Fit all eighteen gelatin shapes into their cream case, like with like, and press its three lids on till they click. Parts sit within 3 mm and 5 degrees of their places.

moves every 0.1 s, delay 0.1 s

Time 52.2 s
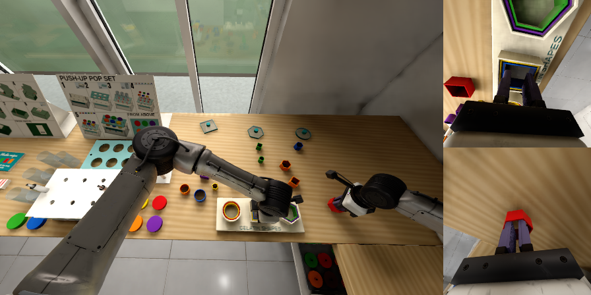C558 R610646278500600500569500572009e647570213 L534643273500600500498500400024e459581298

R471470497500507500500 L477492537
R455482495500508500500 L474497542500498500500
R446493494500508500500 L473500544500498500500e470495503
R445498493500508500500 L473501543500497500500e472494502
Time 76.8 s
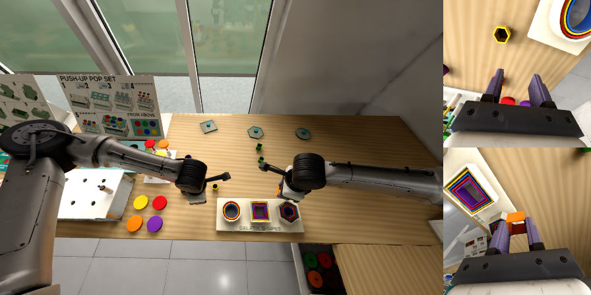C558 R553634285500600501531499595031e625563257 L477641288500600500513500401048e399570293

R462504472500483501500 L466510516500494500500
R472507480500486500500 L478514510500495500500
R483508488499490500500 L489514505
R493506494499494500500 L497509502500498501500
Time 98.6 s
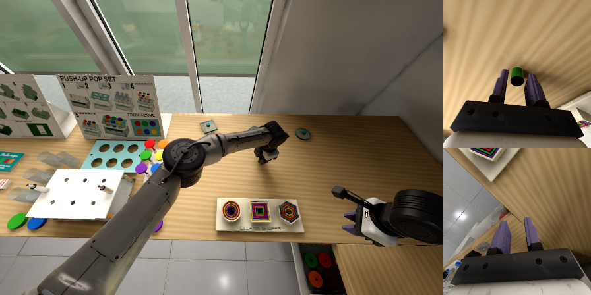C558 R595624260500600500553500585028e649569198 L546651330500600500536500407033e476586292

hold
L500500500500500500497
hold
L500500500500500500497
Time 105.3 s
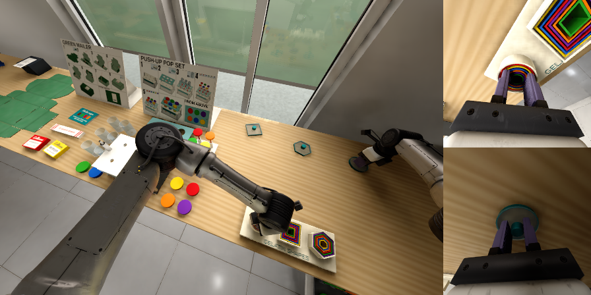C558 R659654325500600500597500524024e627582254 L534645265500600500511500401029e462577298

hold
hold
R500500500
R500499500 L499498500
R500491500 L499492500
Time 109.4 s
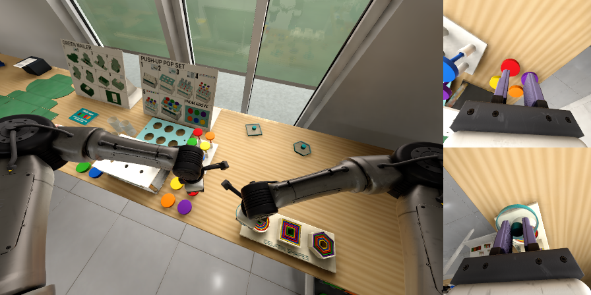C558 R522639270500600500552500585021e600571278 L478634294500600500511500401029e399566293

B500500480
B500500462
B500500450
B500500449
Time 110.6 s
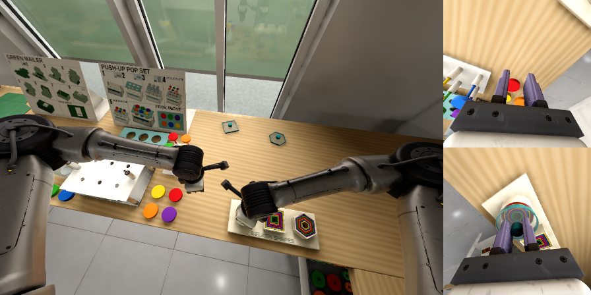C558 R522639270500600500552500585021e600571278 L478634294500600500511500401029e399566293

R498500501
R498500502
R498503501
R499506500
R500507500
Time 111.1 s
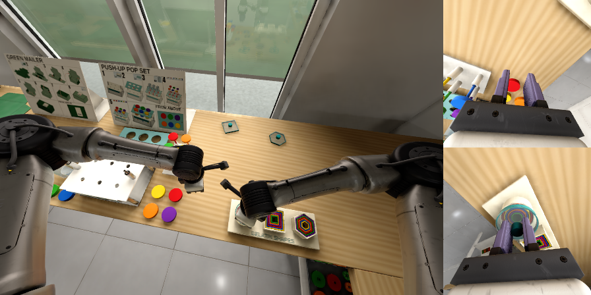C558 R521639270500600500552500585021e600571278 L478634294500600500511500401029e399566293

R500507500
R500505500
R500504500
R500503500
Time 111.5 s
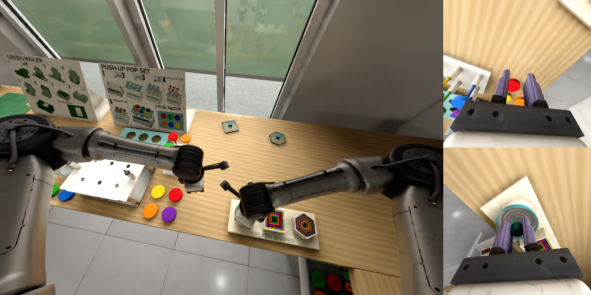C558 R521642270500600500552500585021e599573278 L478634294500600500511500401029e399566293

R500503500
hold
hold
hold
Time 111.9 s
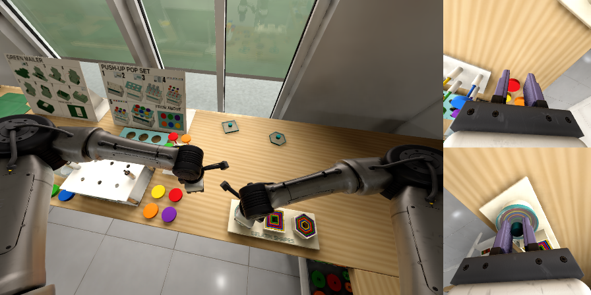C558 R521643270500600500552500585021e599574278 L478634294500600500511500401029e399566293

R500503500
R500505500
R500506500
R500507500
R500507500
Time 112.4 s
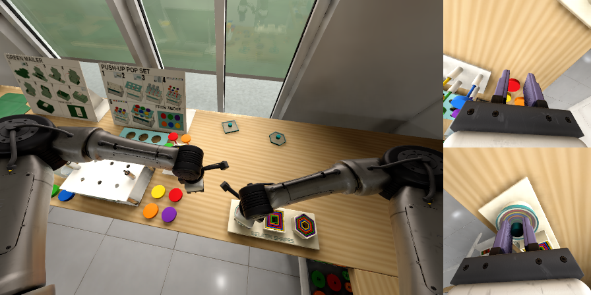C558 R521644270500600500552500585022e599575278 L478634294500600500511500401029e399566293

R500507500
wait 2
R500503500
R500500500
R500497500
R500494500
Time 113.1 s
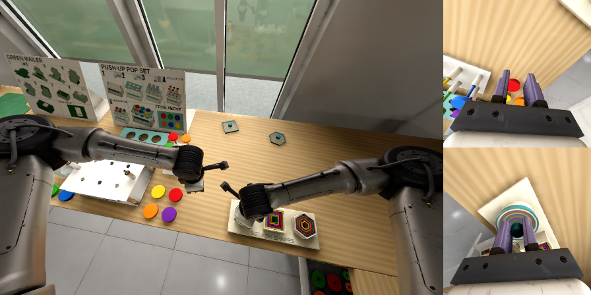C558 R521644270500600500552500585022e599575278 L478634294500600500511500401029e399566293

R500494500
hold
hold
hold
R500499500500500500508
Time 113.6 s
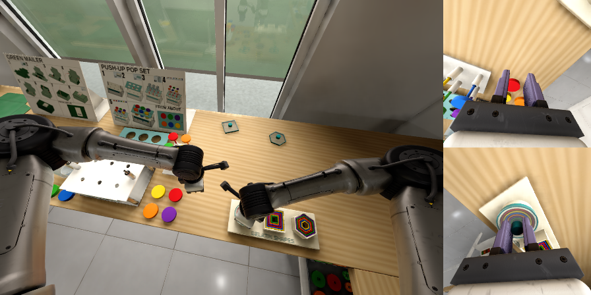C558 R521643270500600500552500585021e599574278 L478634294500600500511500401029e399565293

hold
hold
hold
R500498500
R500491500
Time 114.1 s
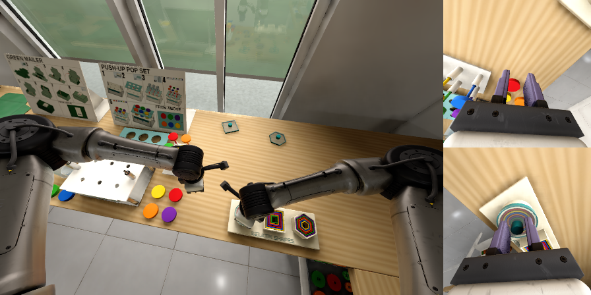C558 R521643270500600500552500585029e599574278 L478634294500600500511500401029e399566293

R502485503
R510486517
R519491533500501500500
R526496545500503500500e520490487
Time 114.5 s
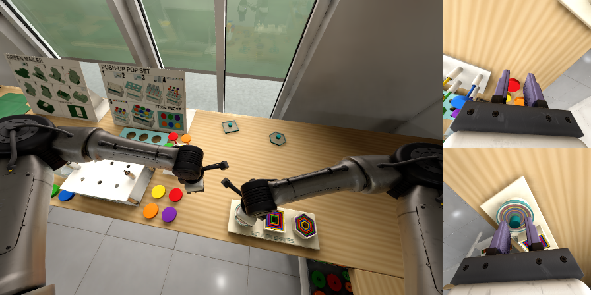C558 R522638273500600500552500585029e602570277 L478634294500600500511500401029e399566293

R528499549500504500500
R529500551500504500500
R528500551501504500500
R529500551501505500500
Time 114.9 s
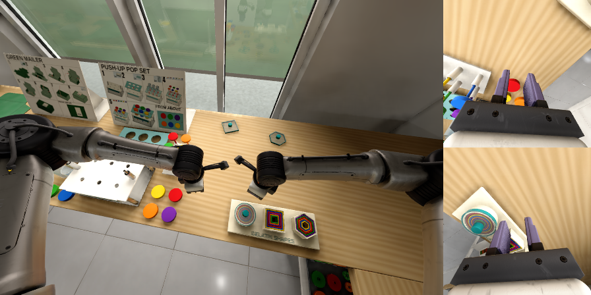C558 R535637295499600499557501582029e611568271 L478634294500600500511500401029e399565293

R529500551500505500500e504498497
R529500551500504500500
R528500551501504499500
R529500551501505499500
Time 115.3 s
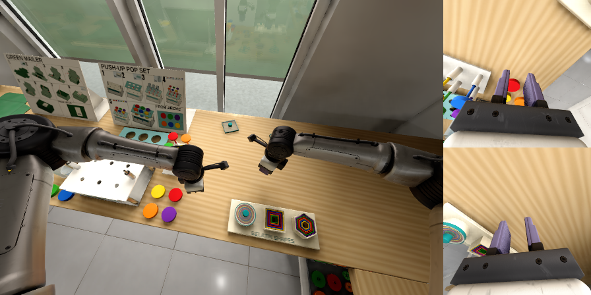C558 R546637314499600499561501579029e611567271 L478634294500600500511500401029e399565293

R528500551501505500500
R528500551501504500500e486504510
R528501550500504500500e481503512
R528501551500504499500
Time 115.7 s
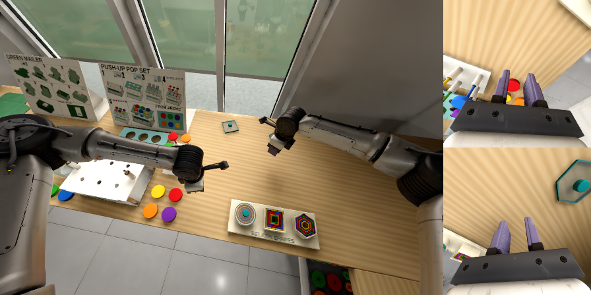C558 R560637338499600500567501574029e605570275 L478634294500600500511500401029e399565293

R528504550501504499500
R524512545501504500500
R520520537501504500500
R511524522
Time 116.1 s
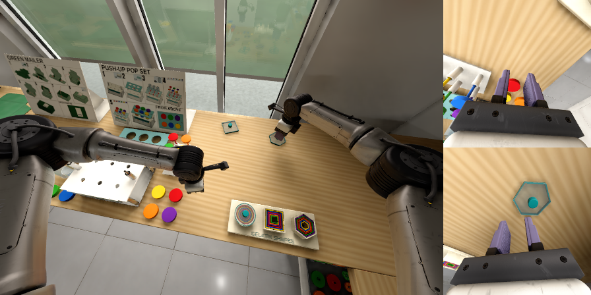C558 R571640357499600500571501570029e592578282 L478635294500600500511500401029e399566293

R503522509500501499500
R500514502
hold
hold
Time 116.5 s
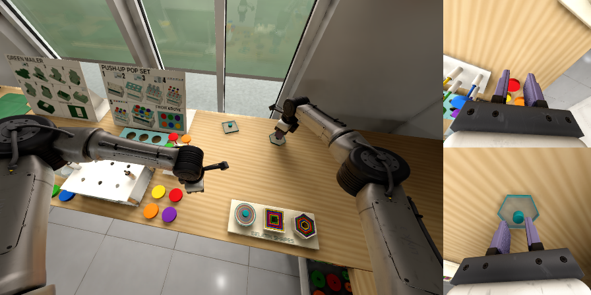C558 R573647361499600499572501569029e586582283 L478635294500600500511500401029e400566293

hold
R499501502
R499501504
R499505503
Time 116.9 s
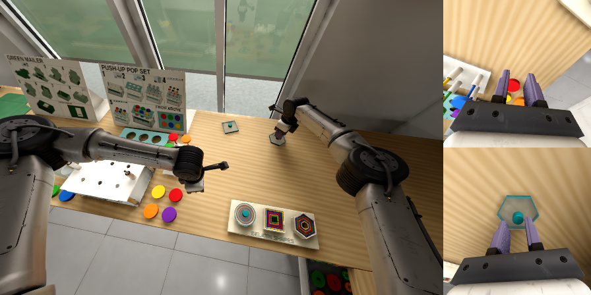C558 R573648362500600500572500569029e586582283 L478635294500600500511500401029e399566293

R499509501
R500514500
R500515500
R500512500
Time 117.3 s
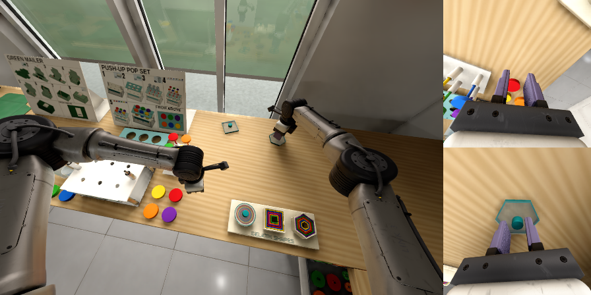C558 R573651363499600500572501569029e583585284 L478635294500600500511500401029e399566293

R500506500
R500502501
hold
R500500500500500500497
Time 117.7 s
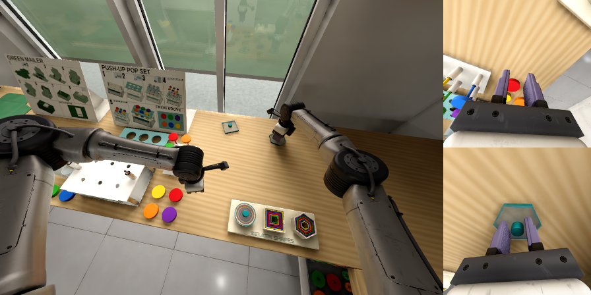C558 R573654363500600500572501569029e581587284 L478635294500600500511500401029e399566293

R500500499500500500496
hold
hold
R500500501500500500497
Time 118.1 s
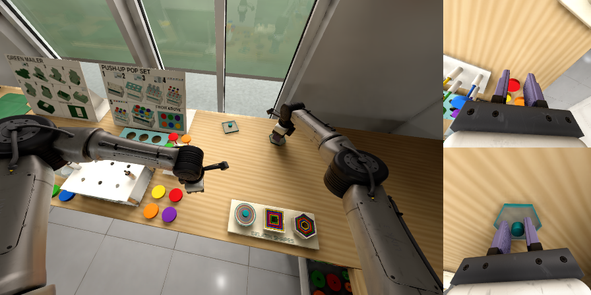C558 R573654363500600500572501569025e581587284 L478635294500600500511500401029e399566293

hold
R500500500500500500497
hold
hold
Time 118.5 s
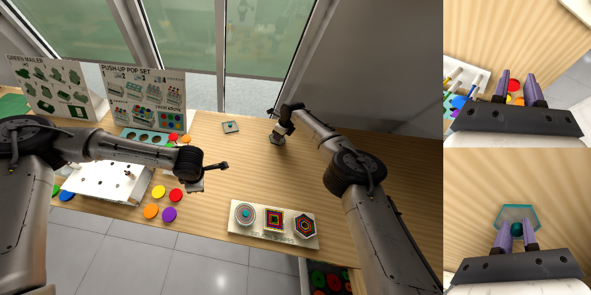C558 R573654363500600500572501569021e581587284 L478635294500600500511500401029e399566293

hold
R500495500 L499496501500499500500
R500487500 L498489503500498500500
R500476500 L494485512500497500500
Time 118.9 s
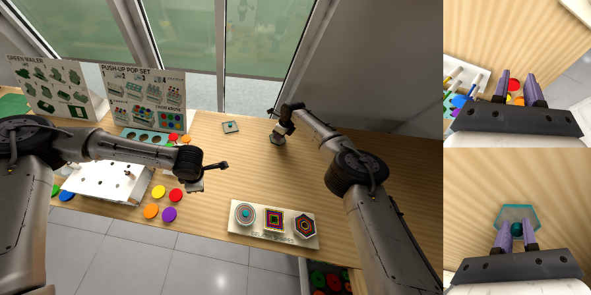C558 R573653363500600500572500569021e581587284 L478634294500600500512500401029e399566293

R500467501e513477498 L488487524500496500500
R500467501 L486492528500496500500
R500474500 L488497524500497500500
R500484499500500500500 L492499516500497500500
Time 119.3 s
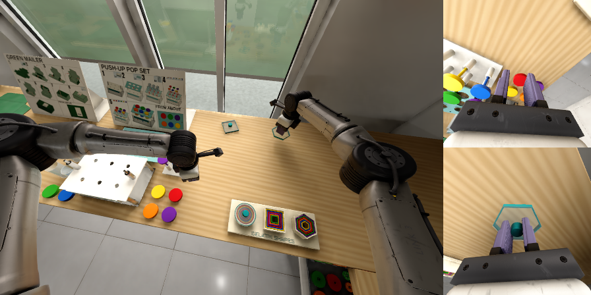C557 R573640363500600500572500569021e586578284 L473629303500600500517500401029e395563291

hold
R500499500 L499500501
hold
hold
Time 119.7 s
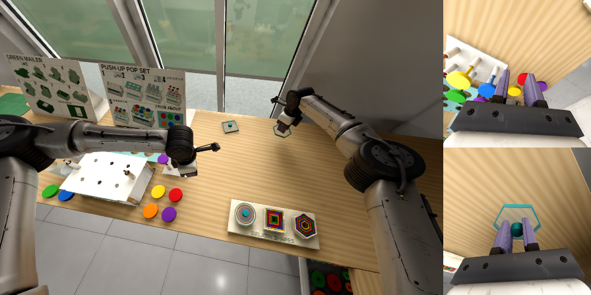C558 R573637363500600500572500569021e587576284 L472629306500600500519500402029e394563290

hold
B500500499
B500500491
B500500476
B500500459
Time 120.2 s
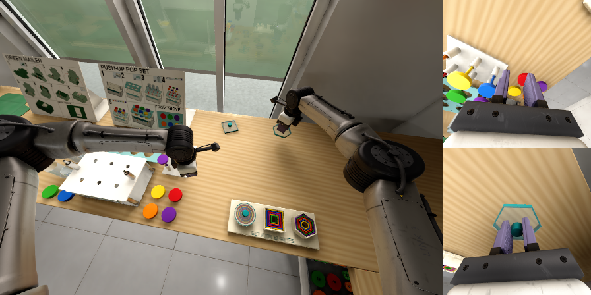C558 R573637363500600500572500569021e589576282 L472629306500600500519500402029e395563291

B500500445
B500500435
B500500430
B500500430
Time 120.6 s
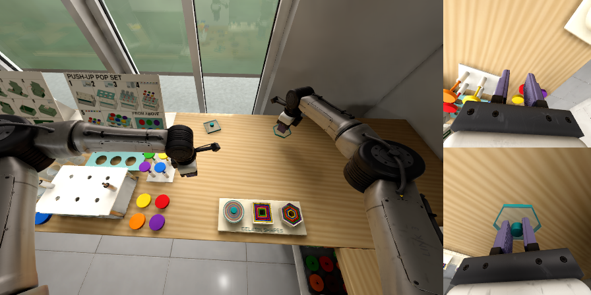C558 R573637363500600500572500569021e590576281 L472629306500600500519500402029e397563293

B500500435
B500500444
B500500458
B500500475
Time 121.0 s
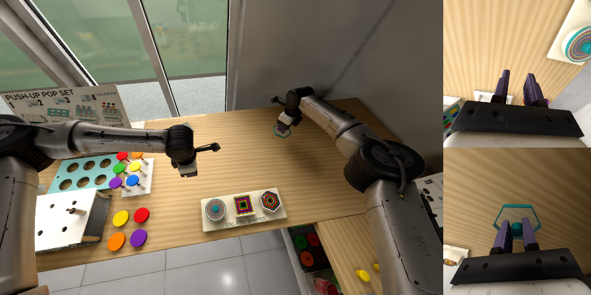C558 R573637363500600500572500569021e587576284 L472629306500600500519500402029e394563290

hold
R498500500
hold
hold
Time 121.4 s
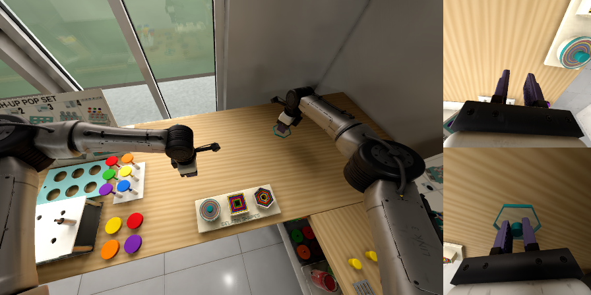C558 R573637363500600500572500569021e587576284 L472629306500600500519500402029e394563290

hold
R497500493 L496500507500499500500
R493500484500499500500 L491500517500497500500
R489500472500498500500 L486500529500495500500
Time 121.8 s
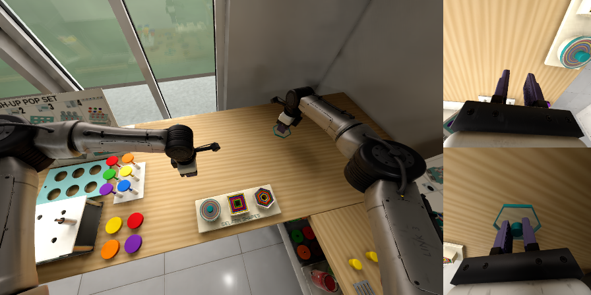C558 R572637362500600500572500569021e589576283 L471629307500600500519500402029e394563290

R486500463500497500500 L482500538500494500500
R482500455500497500500e535488482 L478500545500493500500
R479500450500497500500 L475500549500492500500e500500500
R479499448499497501500 L474500551500492500500
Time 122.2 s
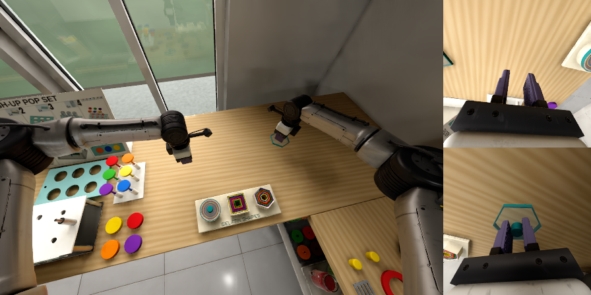C558 R567637347500600501570499572021e603572276 L464628322501600499527499404029e391564289

R479499448499496501500 L475500552501492500500
R479500449 L475501551501492500500
R479500448499497500500 L475500551501492500500
R479500448499496500500e512495490 L475500551501492501500
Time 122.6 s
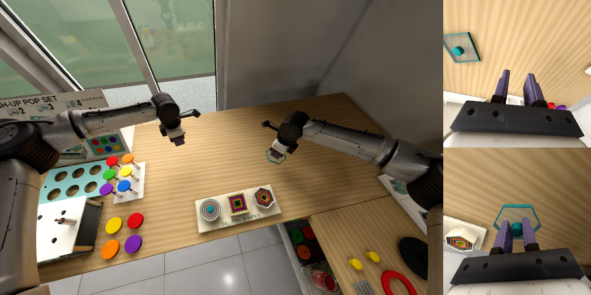C558 R557637323500600501566499575021e614569268 L452629346501600499540499408029e395566291

R479500449500496500500 L476502551500493501500e525506512
R479500449500497501500 L477509549500493500500e530510513
R479500449499497501500 L479518546501492500500e535516513
R481503452499497500500 L484532533501492501500
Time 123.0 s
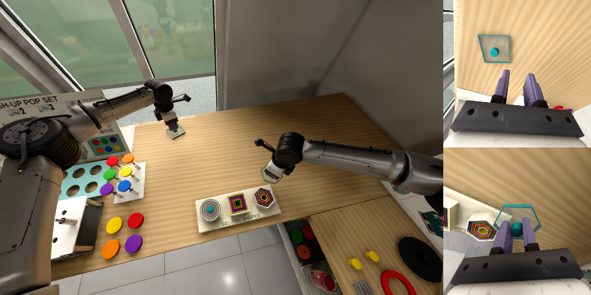C557 R549638304500600501563499578021e617568266 L443630364501600499548499412029e403569295

R483504458499497500500 L491539520501493501500
R487507469499497500500 L496536509501494501500
R492508480 L499526504501496500500
R496506491 L500513502
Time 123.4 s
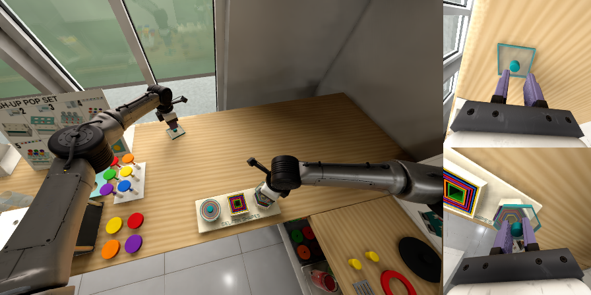C558 R542639287500600500559500581021e617569266 L439644374501600499557499418029e415580298

hold
hold
hold
R499501501
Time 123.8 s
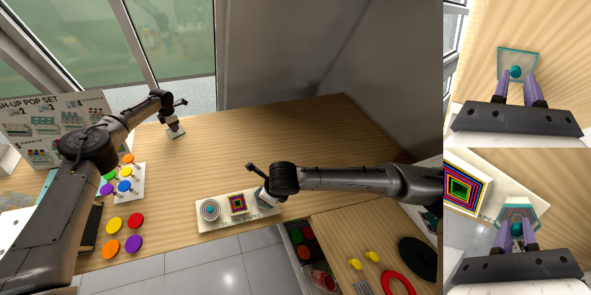C558 R541641285500600500559500581021e617570266 L439647374501600500558499419029e417582298

R499502501 L500501500
R499503501
R500503501
R500503500
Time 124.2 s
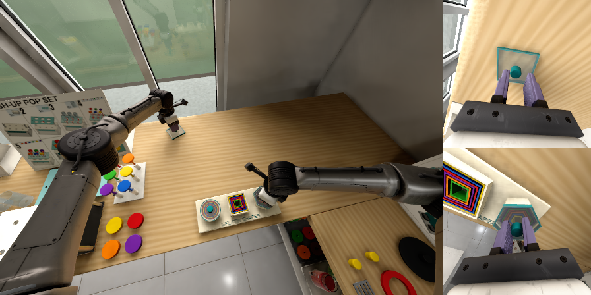C558 R541642285500600500559500581021e616571267 L439648374501600500558500419029e417582298

R500503500
R500503500
R500503500
hold
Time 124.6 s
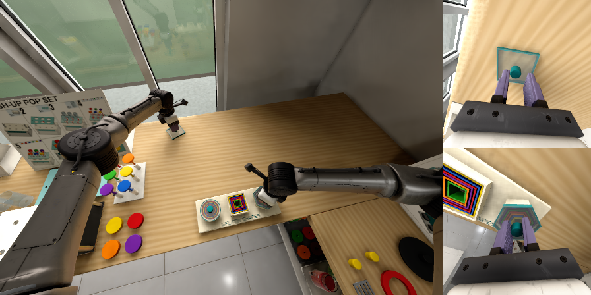C558 R541643285500600500559500581021e616572267 L439648374501600500558500419029e417582298

hold
hold
R500503500
R500505500
R500506500
